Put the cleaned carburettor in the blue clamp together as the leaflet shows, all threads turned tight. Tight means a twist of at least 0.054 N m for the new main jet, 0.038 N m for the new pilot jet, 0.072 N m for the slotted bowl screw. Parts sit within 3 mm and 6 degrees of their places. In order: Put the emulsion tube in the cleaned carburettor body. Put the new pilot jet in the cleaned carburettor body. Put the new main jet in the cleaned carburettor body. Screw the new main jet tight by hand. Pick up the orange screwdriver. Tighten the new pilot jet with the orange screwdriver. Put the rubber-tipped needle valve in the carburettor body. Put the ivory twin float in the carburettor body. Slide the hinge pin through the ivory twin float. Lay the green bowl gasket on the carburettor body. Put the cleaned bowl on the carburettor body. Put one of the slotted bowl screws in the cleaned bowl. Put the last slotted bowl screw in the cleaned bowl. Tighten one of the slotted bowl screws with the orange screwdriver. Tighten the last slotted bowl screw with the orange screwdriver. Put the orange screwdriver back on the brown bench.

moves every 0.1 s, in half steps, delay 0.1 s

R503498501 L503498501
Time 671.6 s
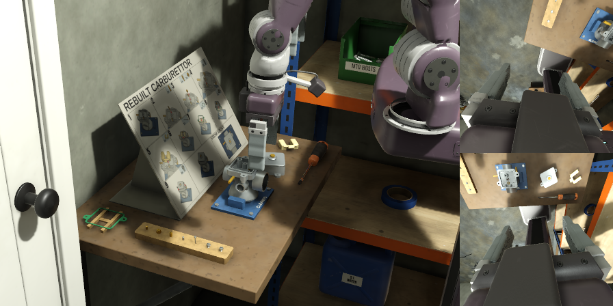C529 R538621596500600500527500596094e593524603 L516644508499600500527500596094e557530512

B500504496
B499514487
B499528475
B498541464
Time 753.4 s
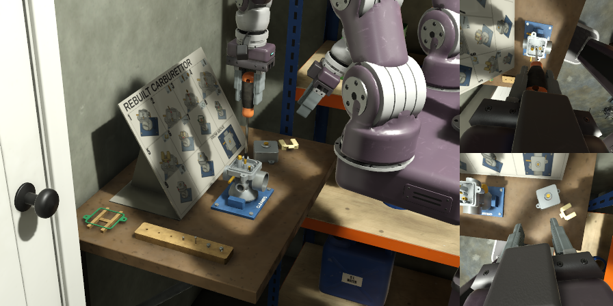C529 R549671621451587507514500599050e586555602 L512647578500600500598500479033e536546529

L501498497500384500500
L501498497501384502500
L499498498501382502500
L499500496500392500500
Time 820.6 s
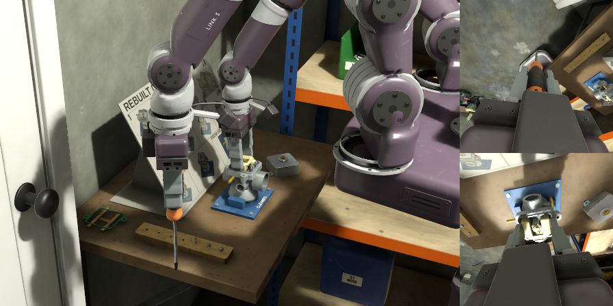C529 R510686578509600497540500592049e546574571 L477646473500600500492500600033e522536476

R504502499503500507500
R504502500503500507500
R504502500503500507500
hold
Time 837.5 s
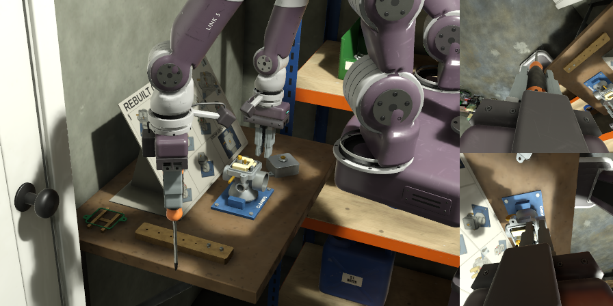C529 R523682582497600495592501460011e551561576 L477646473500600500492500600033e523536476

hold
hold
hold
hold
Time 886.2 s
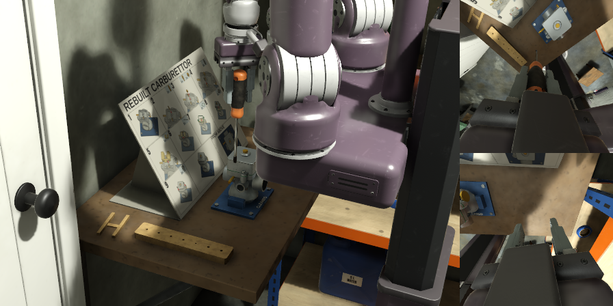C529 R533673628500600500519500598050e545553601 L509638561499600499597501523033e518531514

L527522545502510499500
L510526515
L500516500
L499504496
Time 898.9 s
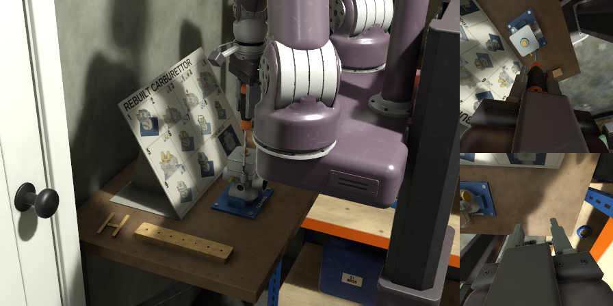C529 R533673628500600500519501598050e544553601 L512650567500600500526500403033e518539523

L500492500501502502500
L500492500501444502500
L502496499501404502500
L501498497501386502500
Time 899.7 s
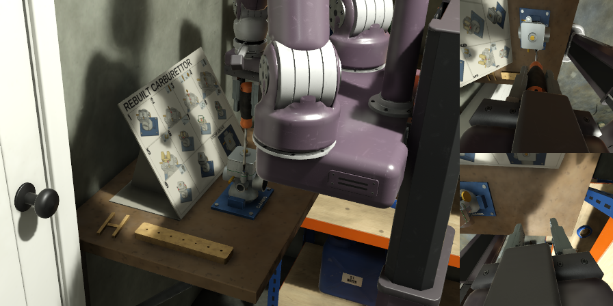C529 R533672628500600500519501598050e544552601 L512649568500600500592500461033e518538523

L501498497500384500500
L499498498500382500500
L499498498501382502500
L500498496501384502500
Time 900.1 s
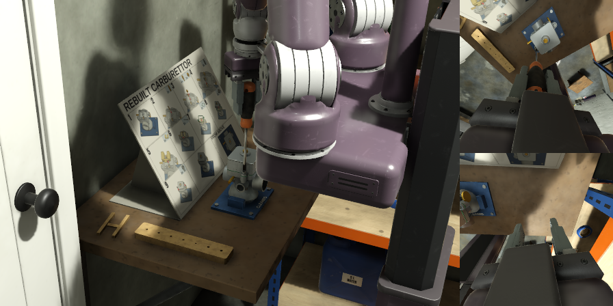C529 R533673628500600500519501598050e544552601 L511649568500600500582500557033e518538523

L500498496503384501500
L500500496503384501500
L502500495500392500500
L503500497500432500500
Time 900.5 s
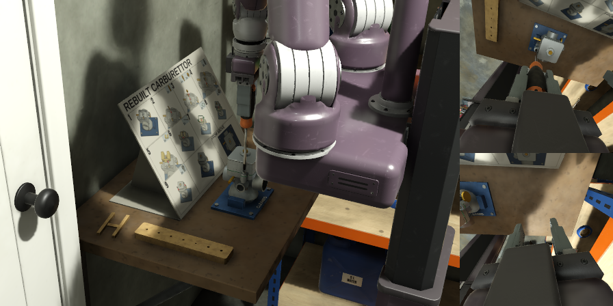C529 R533673628500600500519501598050e544552601 L511649567500600500507500600033e518538523

L500502500
L497502499
L494500500
L494500500501500502500
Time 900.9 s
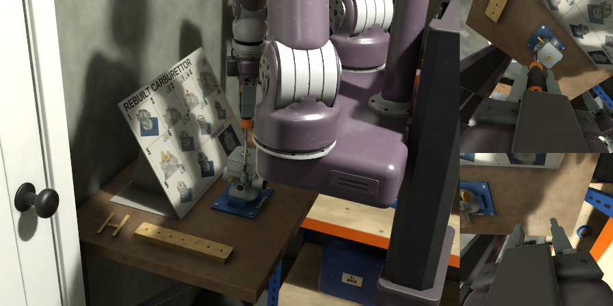C529 R533672628500600500519500598050e544552601 L511649568501600500488500599033e517539523

hold
L501502497501508502500
L505504496501514502500
hold
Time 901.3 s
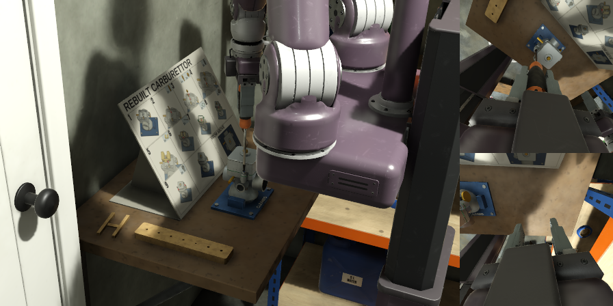C529 R533673628500600500519501598050e544552601 L511650568500600500491500600033e518539524

hold
hold
L501500497501550497500
L503502497499600498500
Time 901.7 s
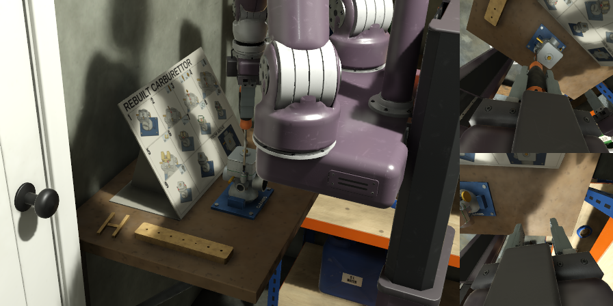C529 R533673628500600500519500598050e544553601 L511650568500600500499500600033e518539524

L503502497500616500500
L503500497499616498500
L501500497499616498500
L501500497499616498500
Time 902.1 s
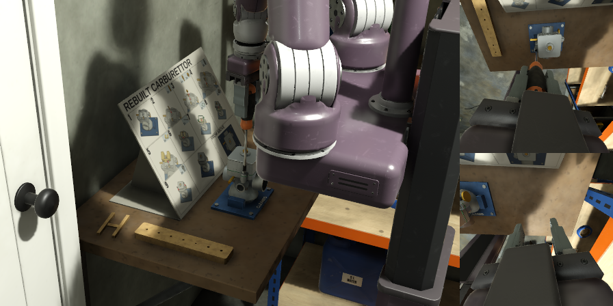C529 R533673628500600500519501598050e544553601 L512650568500600500576500565033e518539524

L500500496500618500500
L500500496500618500500
L501500497500618500500
L501502497500616500500
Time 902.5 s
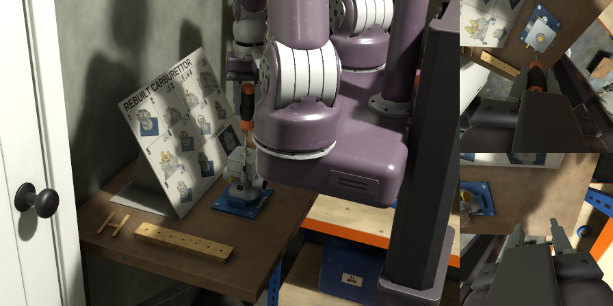C529 R533672628500600500519500598050e544552601 L512650568501600500600499491033e518539524

L501500497500616500500
Re498500501 L500500496502616499500e502506495
L499500496502616499500
L499498498502606499500
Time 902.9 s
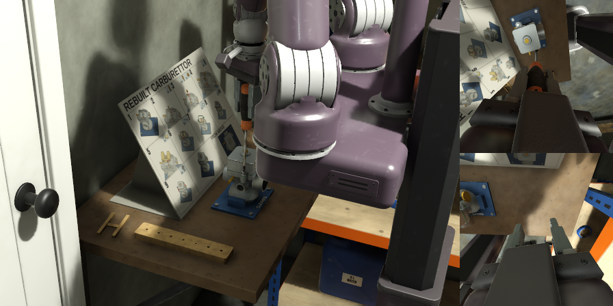C529 R533673628500600499519501598050e544553601 L512650567501600499545499411033e518539523

L499494498503560501500
L502492499503502501500
L500492500501444502500
L500494500501402502500
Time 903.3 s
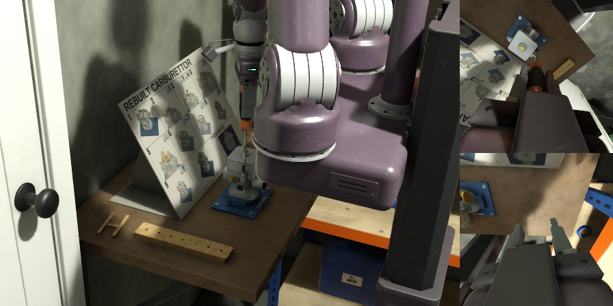C529 R533673628500600499519501598050e544552601 L512649567501600500513500401033e518539522

L501498497501386502500
L501498497500384500500
L499498498500384500500
L499498498500384500500
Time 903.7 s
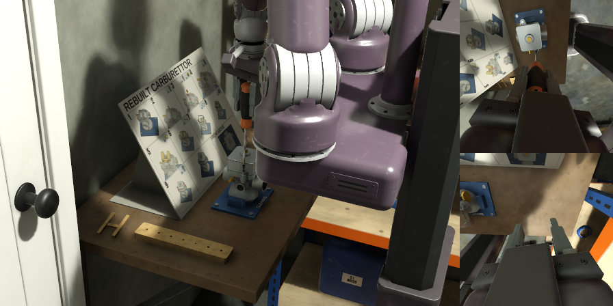C529 R533672628500600500519501598050e544552601 L512649568500600500587500451033e518539522

L499498498501384502500
L499498498501382502500
L501498497500384500500
L501498497500384500500
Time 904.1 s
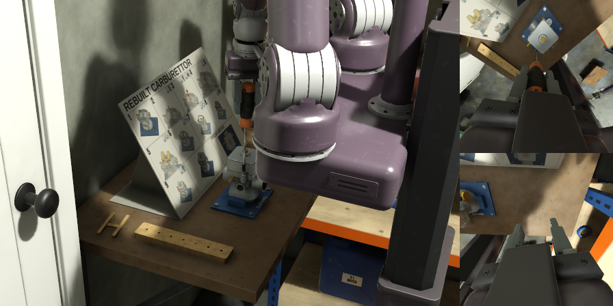C529 R533673628500600500519501598050e544552601 L511649568500600500596500527033e518539523

L499498496501384502500
L500498496501384502500
L500500496500384500500
L502502495500392500500
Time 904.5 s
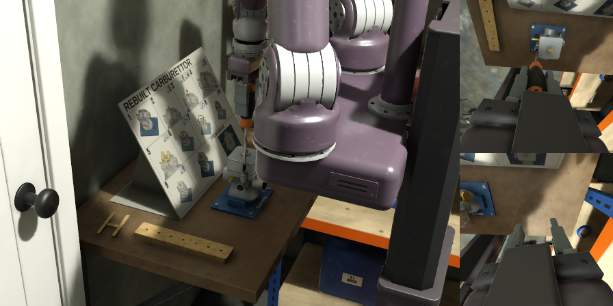C529 R533673628500600500519501598050e544552601 L511649568500600500539500592033e518539523

L503502497501434502500
L501500497
L497500499
L494500500502500499500
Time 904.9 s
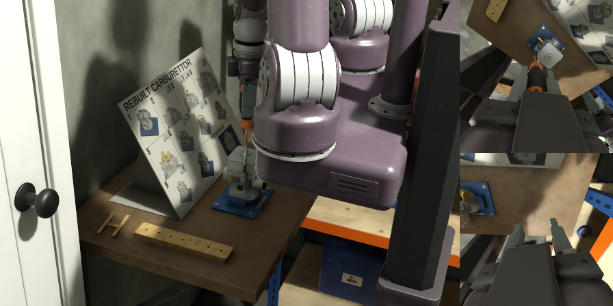C529 R533673628500600500519501598050e544552601 L511649567500600500488500599033e518539523

L494500500
hold
L501502497501508502500
L505504496501514502500
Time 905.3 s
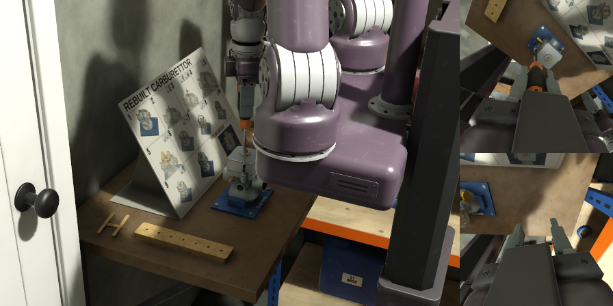C529 R533673628500600500519501598050e544552601 L511649568501600500488500599033e517539523

hold
hold
hold
L501500497499550498500
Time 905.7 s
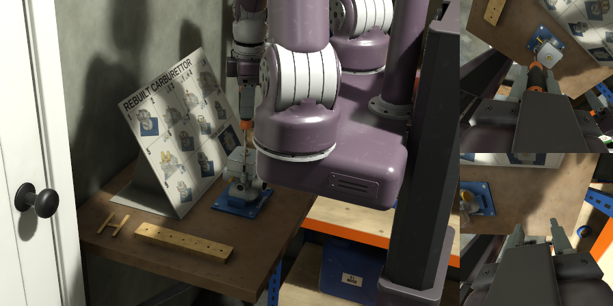C529 R533672628500600500519500598050e544552601 L511650568500600500494500600033e518539523

L501500497499600498500
L503500497500616500500
L503500497500616500500
L501500497500618500500
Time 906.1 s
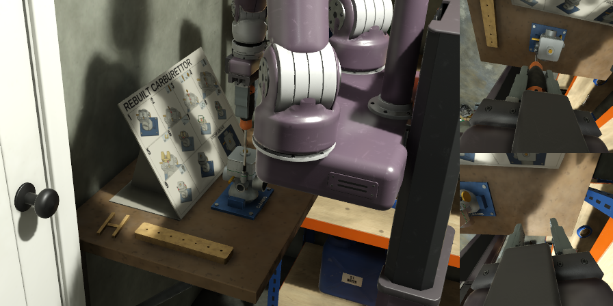C529 R533673628500600499519501598050e544552601 L511650568500600501551499586033e518539523

L501500497500618500500
L501500497498616501500
L501500497498616501500
L500500496500616500500
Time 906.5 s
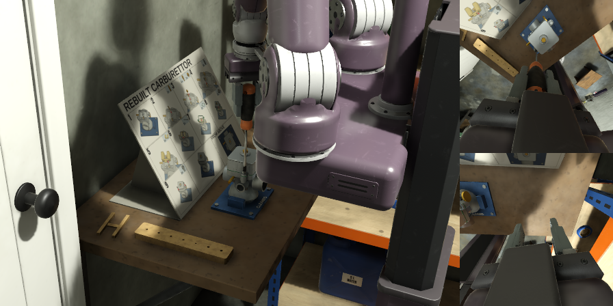C529 R533673628500600500519501598050e544552601 L512650568501600500600499502033e518539523

L500500496500616500500
L499500496501618502500
L499500498501616502500
L499500498501616502500
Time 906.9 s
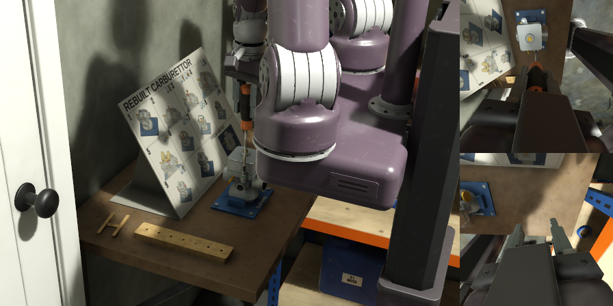C529 R533672628500600500519500598050e544552601 L512650567501600500564499423033e518539523

L499498498502608499500
L499494498502560499500
L500492500503502501500
L500492500501446504500
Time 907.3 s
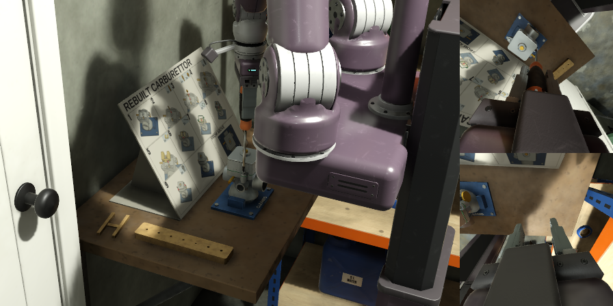C529 R533673628500600499519501598050e544552601 L512649567501600499511499401033e518539523

L501496497501402502500
L501498497501386502500
L499498498501384502500
L499498498500382500500
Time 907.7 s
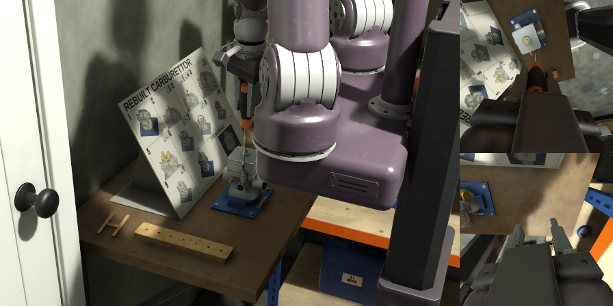C529 R533672628500600500519501598050e544552601 L512649567500600500566500425033e518539523

L499498498500382500500
L499498498500382500500
L501498497501384502500
L501498497501386502500
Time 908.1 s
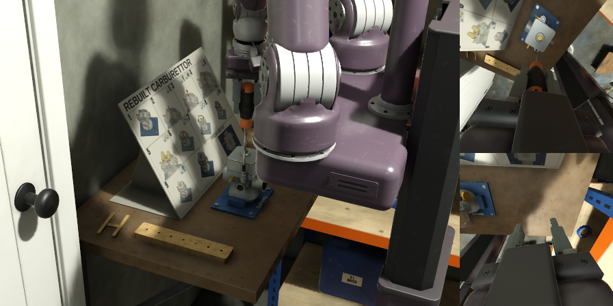C529 R533673628500600500519501598050e544552601 L511649568500600500600500506033e518539523

L499498498501384502500
L499498498500382500500
L499498496502382499500
L500498496501384502500
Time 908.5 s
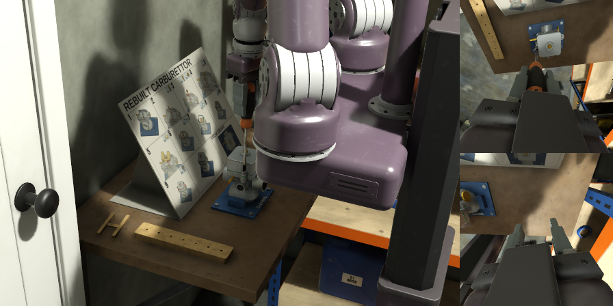C529 R533673628500600500519501598050e544552601 L511649568500600500549500587033e518539523

L502500495501392502500
L503502497501434502500
L501502497
L497500499500496500500
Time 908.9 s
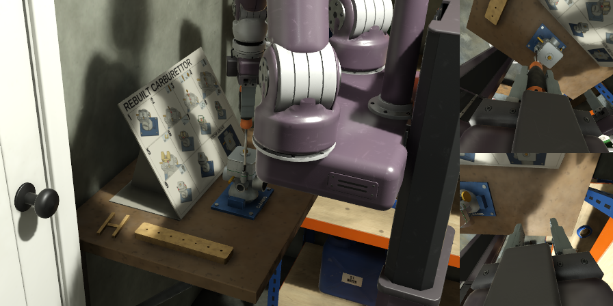C529 R533673628500600500519501598050e544552601 L511649567500600500488500599033e518539523

L494500500
L494500500
L496500500501502504500
L503502497503508501500
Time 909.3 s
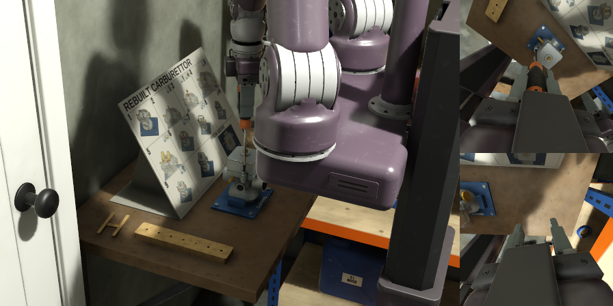C529 R533673628500600500519501598050e544552601 L510649568501600499487501599033e517539523

L505504496503512501500
L505500496501510502500
L503500497500504500500
hold
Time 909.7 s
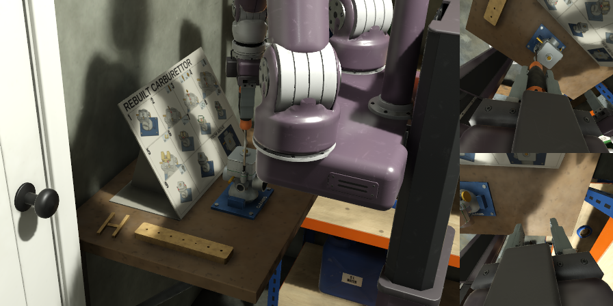C529 R533673628500600500519500598050e544552601 L511650568499600500494500600033e518539523

hold
L501500497499550498500
L501500497499600498500
L503500497499614498500
